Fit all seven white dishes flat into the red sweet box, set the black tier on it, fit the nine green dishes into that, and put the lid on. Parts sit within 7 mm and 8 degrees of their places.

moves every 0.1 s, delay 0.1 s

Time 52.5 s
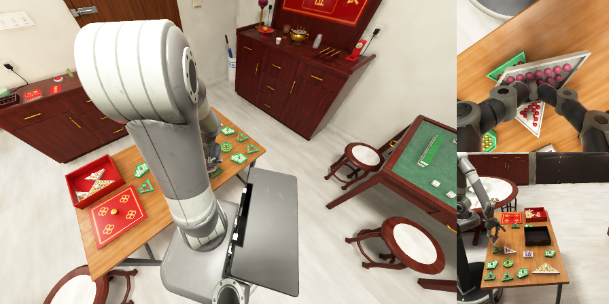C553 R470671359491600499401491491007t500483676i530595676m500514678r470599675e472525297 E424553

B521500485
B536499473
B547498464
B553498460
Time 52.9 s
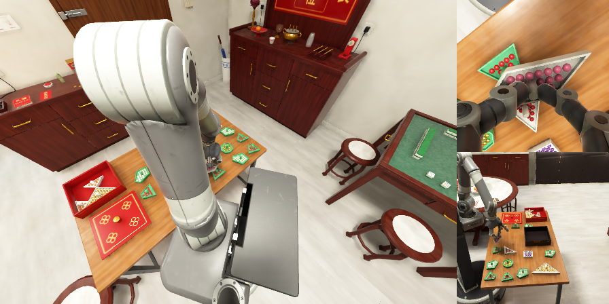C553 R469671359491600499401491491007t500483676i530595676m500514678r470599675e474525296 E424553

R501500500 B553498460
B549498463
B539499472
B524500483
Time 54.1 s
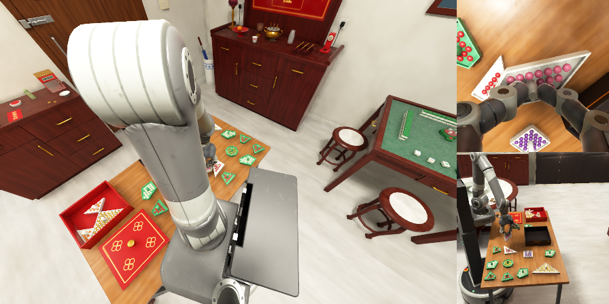C553 R462671357491600499401491490007t500483676i530595676m500514678r470599675e472525296 E424553

R444499492500494500500
R440499492500494501500
R439500491500494501500
R439500491500494501500
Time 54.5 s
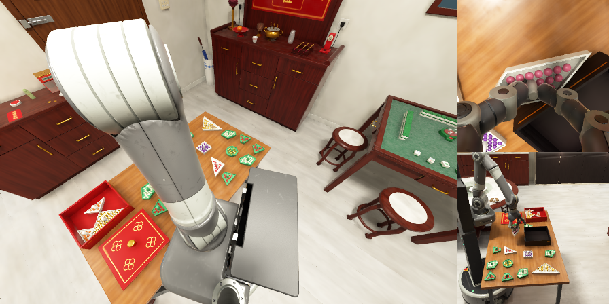C553 R437670353492600498402492481007t500483676i530595676m500514678r470599675e467525295 E424553

R438499491500493501500
R439499490500493501500
R439499489500493501500
R439500489500493501500
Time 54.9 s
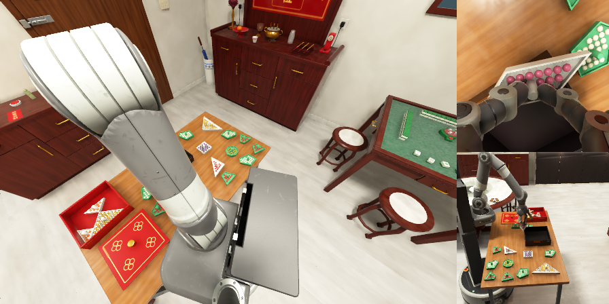C553 R410670349492600498405492471007t500483676i530595676m500514678r470599675e457527298 E424553

R439500488500493501500
R439500487499493501500
R441499485500493502500
R441499484500493502500
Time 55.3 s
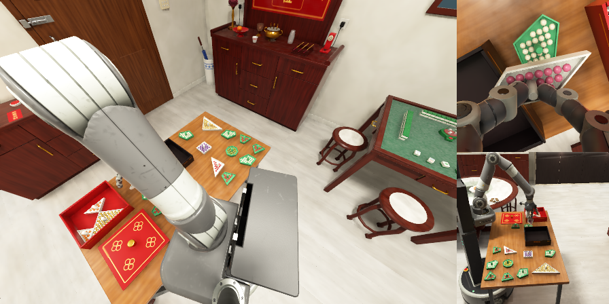C553 R387670344493600497408492462007t500483676i530595676m500514678r470599675e444531301 E424553

R441499482500492501500
R442500481500492501500
R442500479500492501500
R443500479500493501500
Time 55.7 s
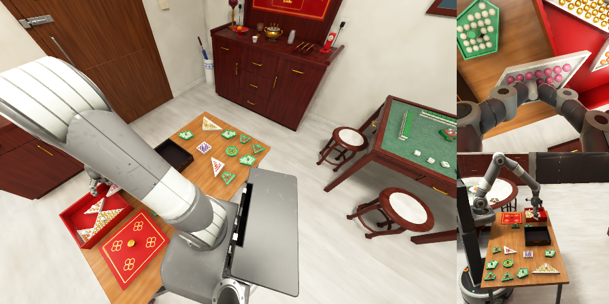C553 R358670335493600496413491451007t500483676i530595676m500514678r470599675e431537301 E424553

R444502479500493501500
R447503481500493501500
R454505484500494501500
R462508487500496501500
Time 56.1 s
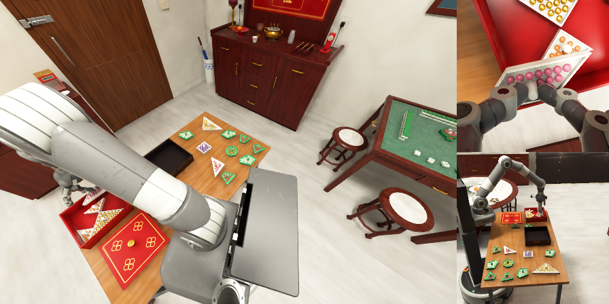C553 R336671327493600495418492443007t500483676i530595676m500514678r470599675e417547301 E424553

R473512491500498501500
R484513495
R493508499
hold
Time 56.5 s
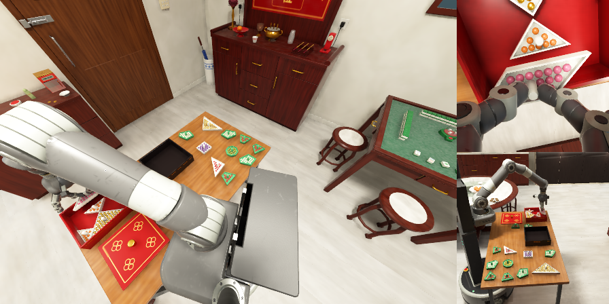C553 R323677323494600494421492439007t500483675i530595676m500514678r470599675e408555301 E424553

hold
hold
R500503500500498501500
R500508500500496501500
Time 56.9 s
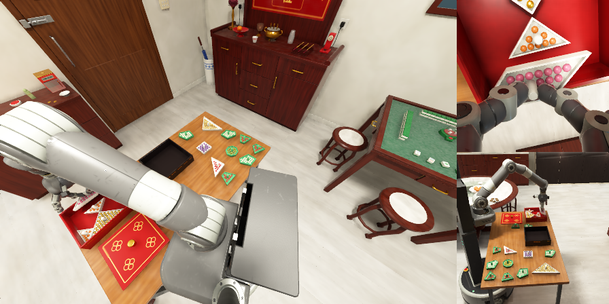C553 R323677323493600495421491440007t500483675i530595676m500514678r470599675e407555301 E424553

R500511501
R499512500
R499512500
R499512501
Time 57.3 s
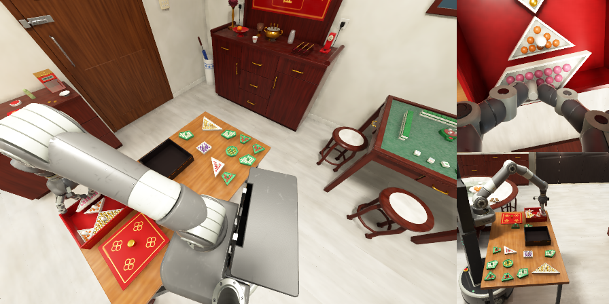C553 R323682323492600494423490437007t500483675i530595676m500514678r470599675e406557302 E424553

R499511502
R500511501
R500510500
R500509500
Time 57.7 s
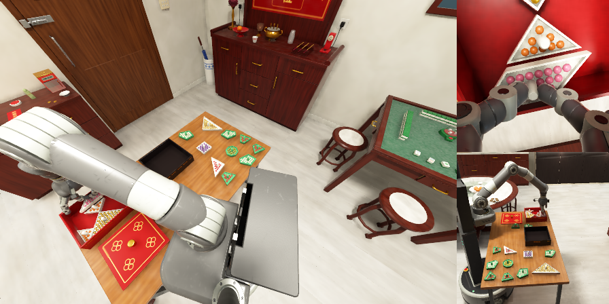C553 R322687323492600494423490437007t500483676i530595676m500514678r470599675e404560303 E424553

R500509500e495505497
R501509500
R501507500
R501504502
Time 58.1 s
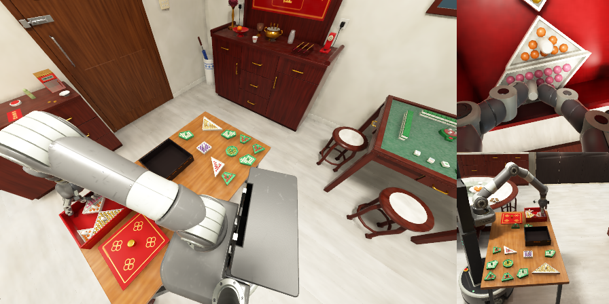C553 R322691323492600494423490437007t500483675i530595676m500514678r470599675e402562303 E424553

R501503501
R500502500
hold
hold
Rt500506498m500491497
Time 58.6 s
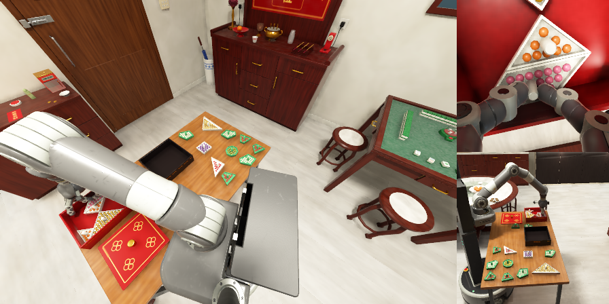C553 R322692324492600494423490437008t500483676i530595676m500515678r470599675e402562303 E424553

Rt500499500m500499500
Rt500498500m500501500
R500501500t500497500m500503500
Rt500497500m500504500
Rt500496500i500508496m500505500r500507496
Rt500495500i500517491r500514491
Rt500495500i500517490r500518488
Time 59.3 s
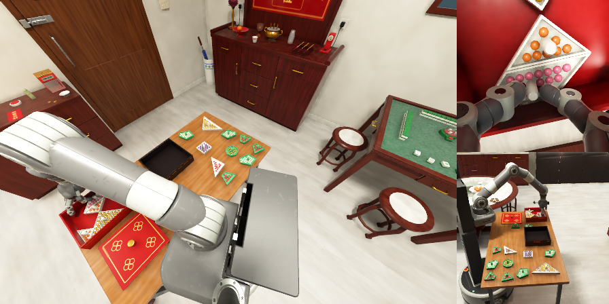C553 R322692324492600494423490437015t500480676i530596675m500519678r470600675e402562303 E424553

Rt500496500i500516489r500517487
Ri500514489r500512490
R501493500t500497501i500510492r500508494
R501482501t500498501i500506495
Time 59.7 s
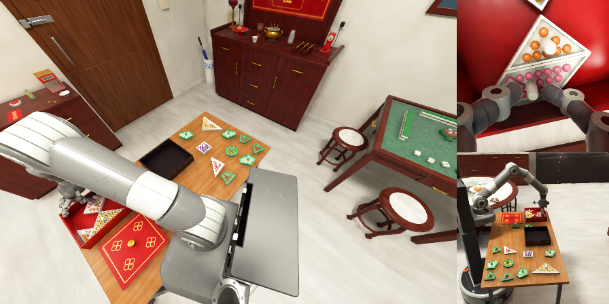C553 R322692324492600494423490437022t500476675i530617663m500521678r470620661e402562303 E424553

R506471507500501500500t500501501i500504498r500502498
R515465516t500502500
R525467526500503500500i500502499r500501499
R535475535500504499500
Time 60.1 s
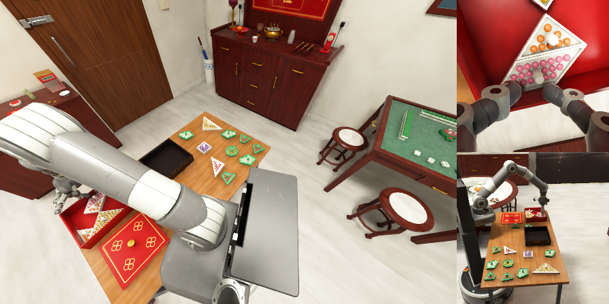C553 R326681327492600495423490437022t500475676i530624657m500521678r470624658e408556303 E424553

R540485541500505499500
R542493544500505499500
R543497545499505499500
R543499545499505500500
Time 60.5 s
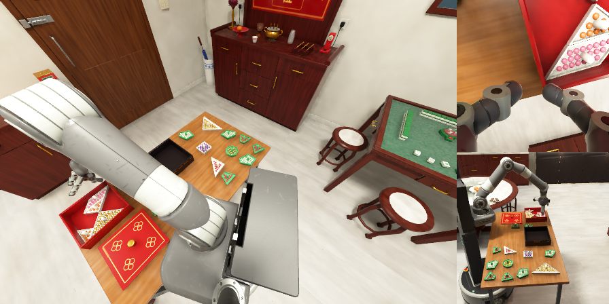C553 R342674344492600495418491443022t500476676i530625657m500521678r470625656e419548308 E424553

R543500544500504500500
R542500544500504499500
R542500544500505499500
R542500544500505500500
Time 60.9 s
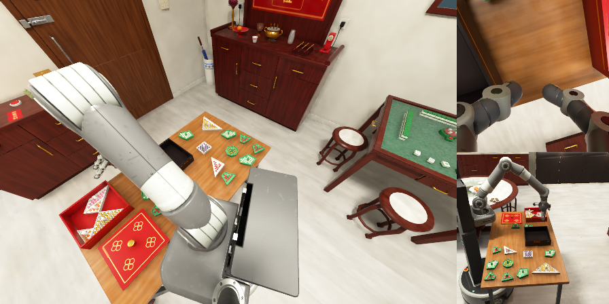C553 R361673364491600495415490449022t500476676i530625657m500521678r470625656e427545316 E424553

R543500544500505500500
R543500544500505499500
R542500544500505499500
R542500544501505500500
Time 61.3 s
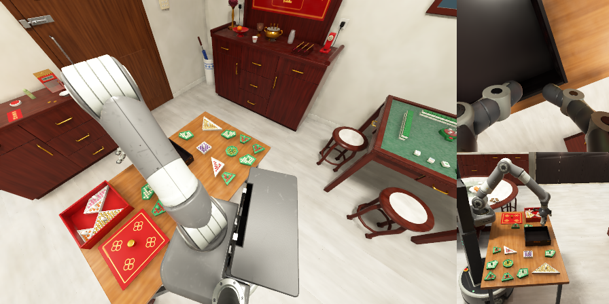C553 R380673383491600495411490455022t500476676i530625657m500521678r470625656e435545324 E424553

R543500544501505500500e511506518
R543500544500505500500
R542500544500505500500
R543501544500505500500
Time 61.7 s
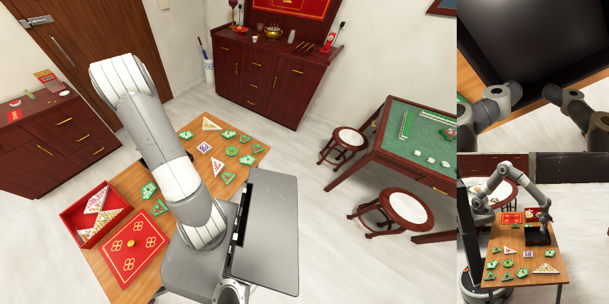C553 R399673403491600496408490462022t500476676i530625657m500521678r470625657e441547333 E424553

R543500544500504499500
R542500544501504499500
R542500544501505500500
R543500544500505500500
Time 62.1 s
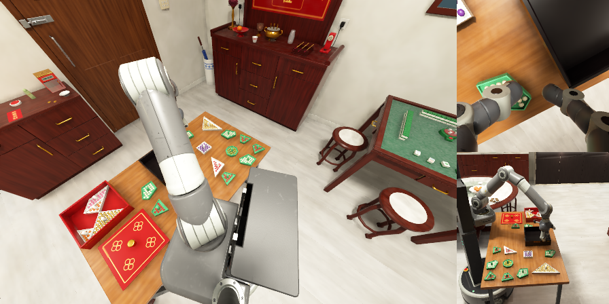C553 R418673422491600497406491468022t500476676i530625657m500521678r470625657e447553343 E424553

R543500544500505500500
R542501544501505500500
R542501543501505500500
R541503542501505500500
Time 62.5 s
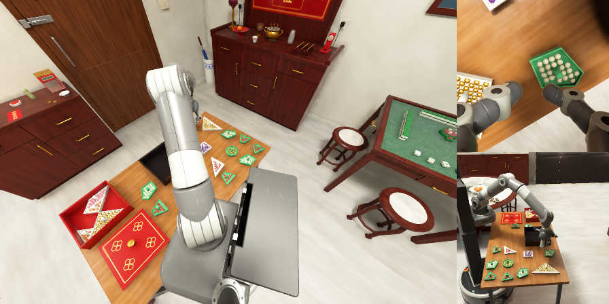C553 R434673440491600497404490475022t500476676i530625657m500521678r470625657e455563355 E424553

R537505538501504500500
R531508532
R524510524501501500500
R516513517
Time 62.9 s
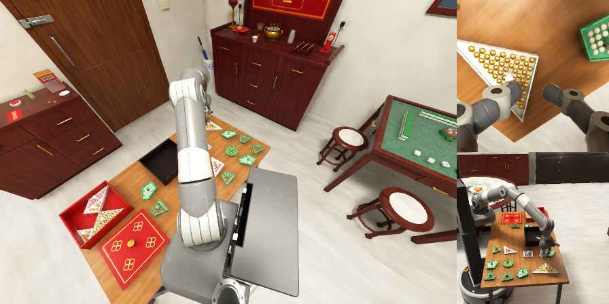C553 R453676459491600498402490481022t500476676i530625657m500521678r470625657e462578366 E424553

R508511510
R503505503
hold
R500499500
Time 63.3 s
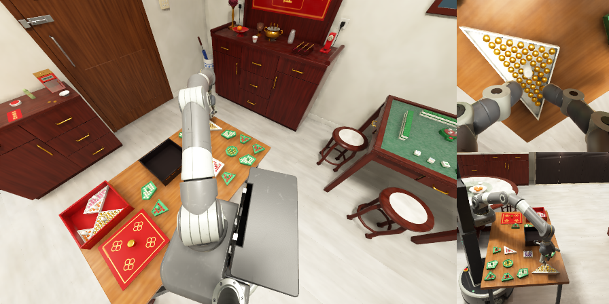C553 R458680463491600498402490481022t500476676i530625657m500521678r470625657e465585369 E424553

hold
hold
R500509500500501500500
R500519500
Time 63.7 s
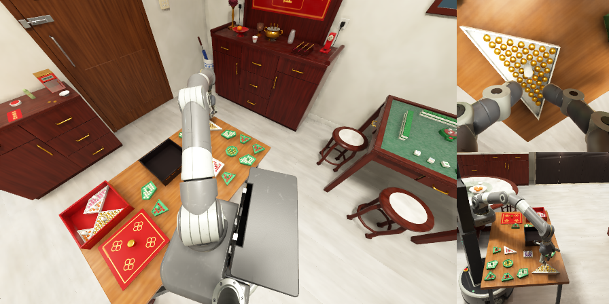C553 R458680464491600498402491481022t500476676i530625657m500521678r470625657e465585369 E424553

R500525500
R501524500
R501520499
R500514500
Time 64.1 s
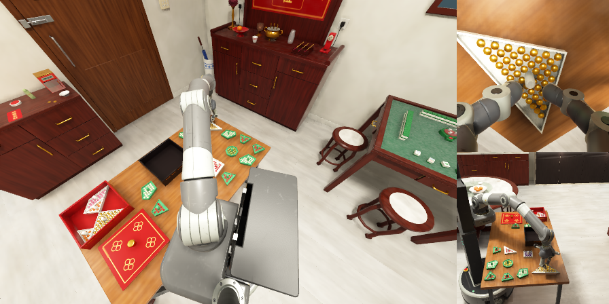C553 R458688464491600498402491482022t500476676i530625657m500521678r470625657e465590371 E424553

R499508499
hold
R500499500
hold
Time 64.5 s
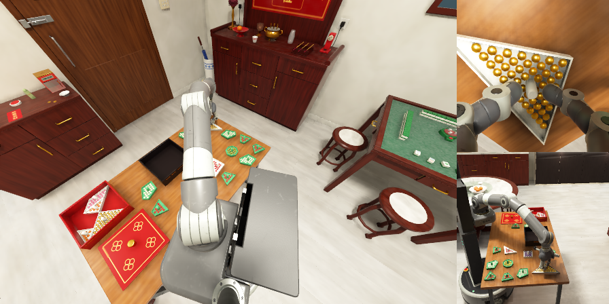C553 R458694463491600498402491482021t500476676i530625657m500521678r470625657e465591372 E424553

Rt500505500m500495500
hold
Rt500506500m500495500
Rt500506500m500494500
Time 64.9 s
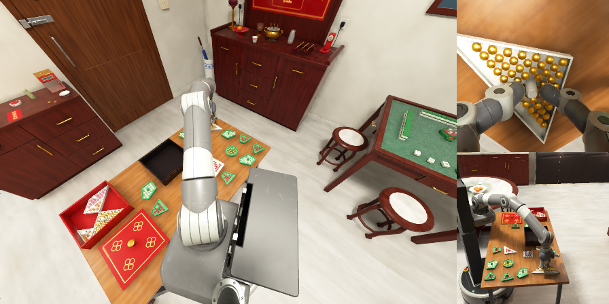C553 R458693464491600498402491482014t500480676i530625657m500517678r470625657e465591372 E424553

Rt500506500m500495500
Rt500501499m500498499
Rt500506497i500498501m500491496r500497503
Rt500510495i500495505m500483492r500493506
R500497500t500514494i500493506m500479490r500493506
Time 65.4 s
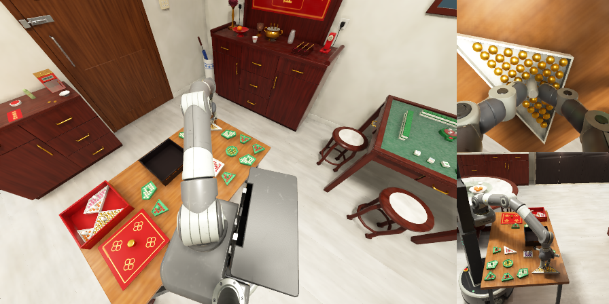C553 R458694464491600498402491482008t500483676i530623658m500514678r470624658e465591372 E424553

R500486499i500492506r500492506
R498473498i500492506m500480491r500492506
R492462490i500492506r500492506
R485457480i500492505r500492505e487460482
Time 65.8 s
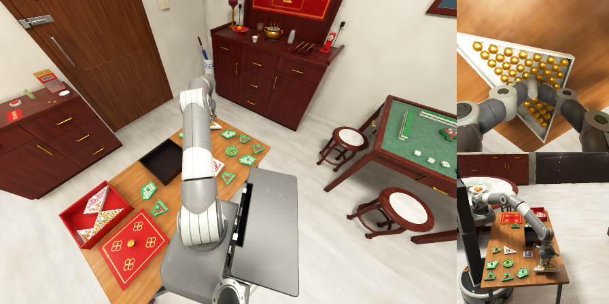C553 R457688463491600499402491482007t500483676i530615665m500513678r470615665e465588370 E424553

R475462468499499500500i500492505r500492505
R466472458499498500500i500492505r500492505
R463484452t500514494i500492505r500492505
R461491450499499500500i500492504r500492504
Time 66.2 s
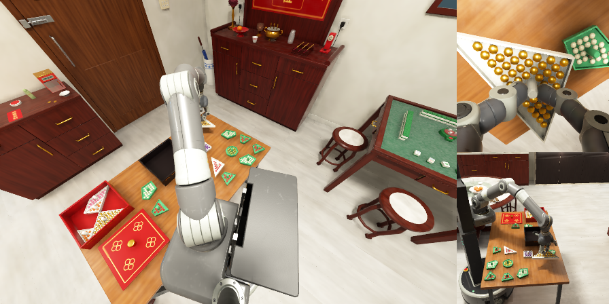C553 R445672448490600499402490481007t500483676i530605672m500513678r470605672e459568359 E424553

R460496450499499500500
R460499450499498500500
R460500449i500496501r500496501
R461499450499499499500
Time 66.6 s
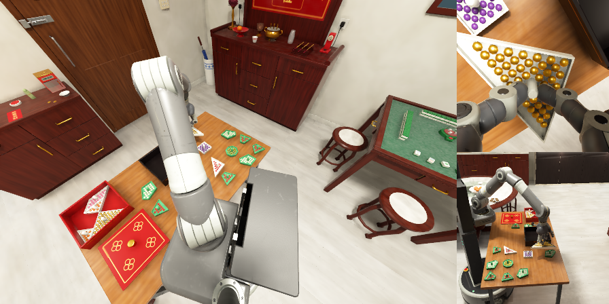C553 R428671426490600498403490479007t500483675i530598675m500513678r470597675e452553345 E424553

R461499450499499499500
R461499450499498500500
R461499450
R461499451500499500500
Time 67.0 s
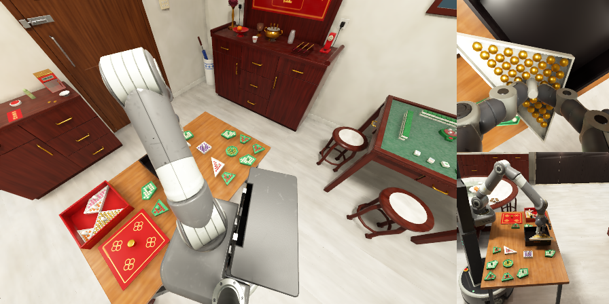C553 R410670404491600498403491477007t500483675i530594676m500513678r470594676e446544332 E424553

R461499450500499500500
R461499450499498500500
R461499451
R460500451
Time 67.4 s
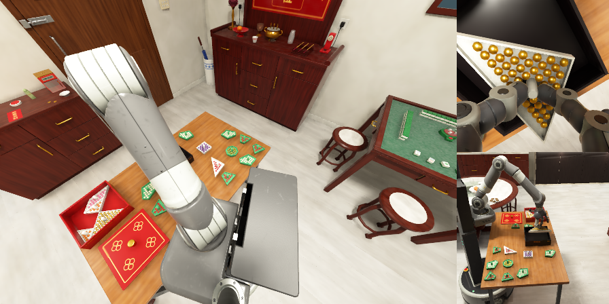C553 R395670384491600498404491475007t500483675i530594676m500513678r470594676e442539320 E424553

R461499450500498500500
R461499449
R461499451499499501500e486499478
R461500451499499501500e485500479
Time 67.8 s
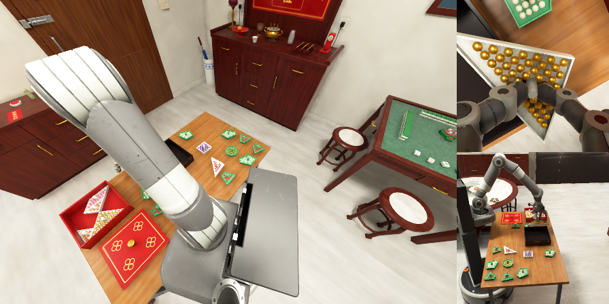C553 R378670363491600498404491474007t500483675i530594676m500513678r470594676e437537311 E424553

R461500450500498500500e486501482
R461500451500498500500e486503483
R462501452
R463502454500499500500
